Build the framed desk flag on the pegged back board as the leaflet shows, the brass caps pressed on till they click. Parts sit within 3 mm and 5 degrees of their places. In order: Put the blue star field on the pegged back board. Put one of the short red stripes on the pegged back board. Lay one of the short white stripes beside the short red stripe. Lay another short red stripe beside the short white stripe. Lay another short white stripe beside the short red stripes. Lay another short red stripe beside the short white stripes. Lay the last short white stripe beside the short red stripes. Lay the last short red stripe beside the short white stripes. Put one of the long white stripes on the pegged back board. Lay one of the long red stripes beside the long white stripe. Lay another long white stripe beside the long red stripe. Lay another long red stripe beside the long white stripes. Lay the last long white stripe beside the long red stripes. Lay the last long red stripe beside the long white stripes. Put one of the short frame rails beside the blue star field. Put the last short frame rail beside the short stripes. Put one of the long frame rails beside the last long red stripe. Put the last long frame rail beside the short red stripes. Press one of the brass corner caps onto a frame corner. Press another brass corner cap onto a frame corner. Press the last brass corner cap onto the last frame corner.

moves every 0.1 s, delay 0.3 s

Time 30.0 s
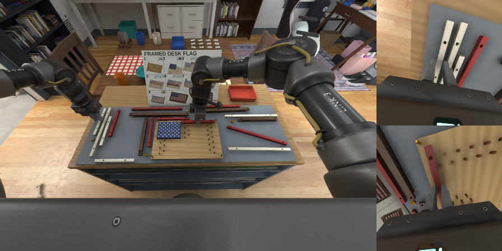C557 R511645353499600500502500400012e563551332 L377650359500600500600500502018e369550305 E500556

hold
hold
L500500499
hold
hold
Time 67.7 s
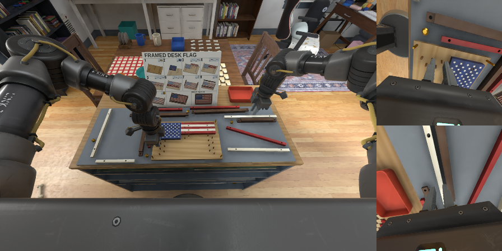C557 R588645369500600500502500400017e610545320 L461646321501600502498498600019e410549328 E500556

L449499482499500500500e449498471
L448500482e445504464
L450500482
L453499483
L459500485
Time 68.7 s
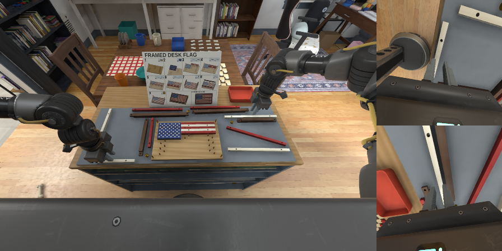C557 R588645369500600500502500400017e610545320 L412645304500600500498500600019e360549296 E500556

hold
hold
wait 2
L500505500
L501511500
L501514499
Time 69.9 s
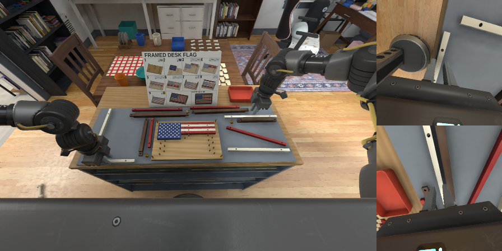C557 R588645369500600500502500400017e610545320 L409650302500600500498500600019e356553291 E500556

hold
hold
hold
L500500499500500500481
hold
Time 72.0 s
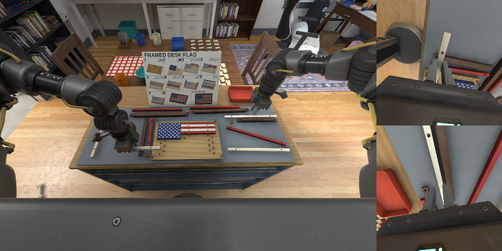C557 R588645369500600500502500400017e610545320 L442640314499600503498497600012e389545320 E500556

L552499518503500500500e553500512
L552499517503500500500e552500509
L552500517503500500500e549501506
L552500517503501499500e549502502
L550500517e545501500
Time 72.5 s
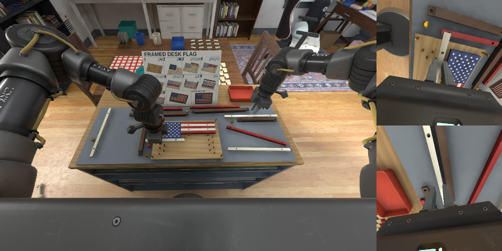C557 R588644369500600500502500400017e610545320 L470639323499600508498492600012e417544330 E500556

L546502515502500500500
L541504513
L532507510
L522507508
L512509504
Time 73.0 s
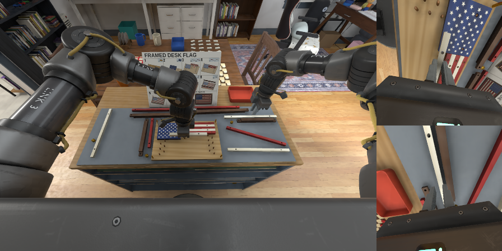C557 R588646369500600500502500400017e610545320 L496641332499599511498489599012e443546331 E500556

L505507502
hold
L500500500
hold
hold
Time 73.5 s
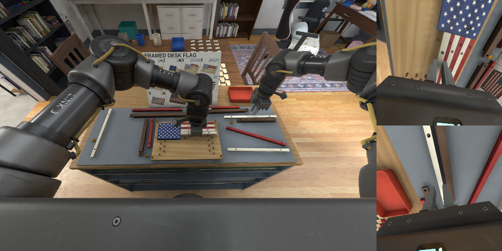C557 R588646369500600500502500400017e610545320 L507645335499599512498488599012e453550329 E500556

hold
L500503500
L500505500
L500506500
L500505500499500500500
L499505500495500500500
L499505501491500500500
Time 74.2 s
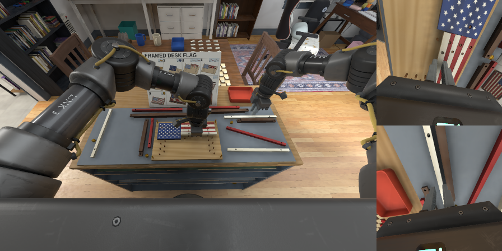C557 R588646369500600500502500400017e610545320 L507646335499599512498488599012e453551329 E500556

L500506501492500500500
L500505501496500500500
L500503500
hold
hold
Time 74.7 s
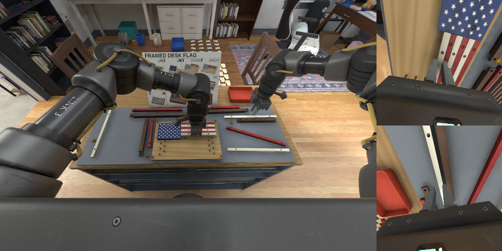C557 R588646369500600500502500400017e610545320 L507649336499600503498497600012e453554329 E500556

hold
L500500500500500500510
L500500500500500500507
hold
hold
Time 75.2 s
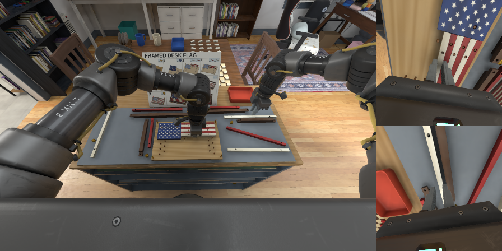C557 R588646369500600500502500400017e610545320 L507650336499600502498498600012e453554329 E500556

L499499500
L498495500500501500500
L496491500500503500500
L490492501500508500500
L484495502500512500500
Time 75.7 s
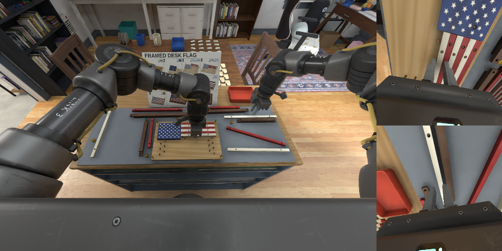C557 R588646369500600500502500400017e610545320 L507649336499600502498498600019e453554329 E500556

L479498502500515500500
L477499502499517500500e480491503
L476499503499518500500e480490502
L476499503500519500500
L476499503500519500500
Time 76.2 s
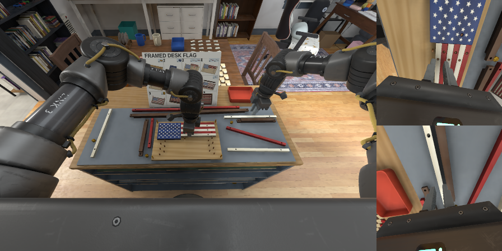C557 R588646369500600500502500400017e610545320 L499646337500600502517498599019e447551330 E500556

L476499503500518501500
L476499503500518501500
L476500503500518500500
L476500502499518500500
L475499503499518500500
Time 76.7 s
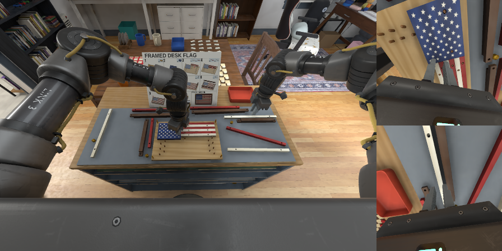C557 R588646369500600500502500400017e610545320 L487646338499600502549499587019e436546331 E500556

L476499503500518500500
L476500503500518500500
L476500502500519500500e482492497
L476499502500519500500
L476499503500518500500
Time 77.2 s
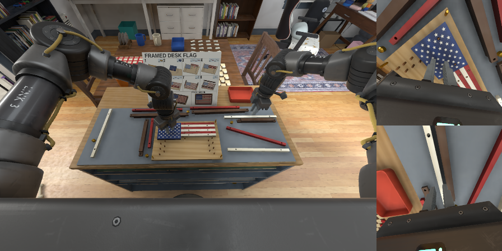C557 R588646369500600500502500400017e610545320 L474646340500600501575499567019e425544331 E500556

L476500503499518500500
L475500503499518500500
L476499502500518500500
L477499502500517501500
L480500502500515501500
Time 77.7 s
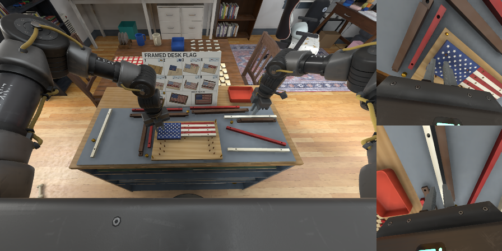C557 R588645369500600500502500400017e610545320 L462646341500600501593499538019e415540329 E500556

L483500502500513500500e483503495
L487499502500510500500e486505496
L491500501499507500500
L494500501500504500500
L497500500500502500500
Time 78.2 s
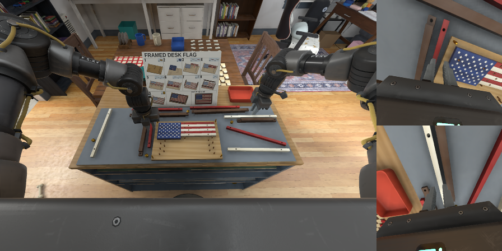C557 R588645369500600500502500400017e610545320 L452645342500600501599500513019e406538326 E500556

hold
hold
hold
hold
L500506500
L500512499e499514501
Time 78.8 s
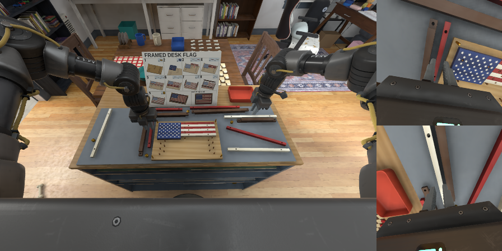C557 R588645369500600500502500400017e610545320 L449645343500600500600500505019e403539325 E500556

L500515499e498518501
L500514500e496519500
L500512500
L500510499
L500506500
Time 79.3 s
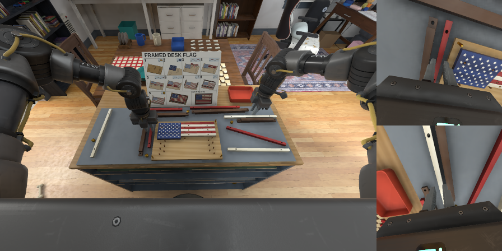C557 R588645369500600500502500400017e610545320 L449650342500600500600500505019e403543326 E500556

L500503500
hold
hold
L500500500
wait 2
L500500500500500500481
